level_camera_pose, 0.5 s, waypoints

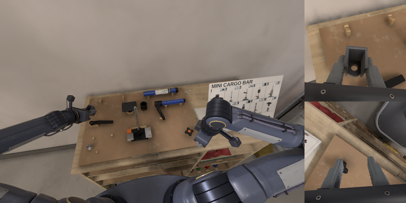R 216 553 256, 9 99 9, -64 13 -76, 42. L -352 622 465, 19 65 74, 97 0 -26, 33. Base. Camera 723, 0 76 65, 100 0 0
R554638314509599509436513424042 L412656366519565574597500474033 B500500500

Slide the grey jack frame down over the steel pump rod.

R550645334503600497405501468042 L433636367479564574596500528000
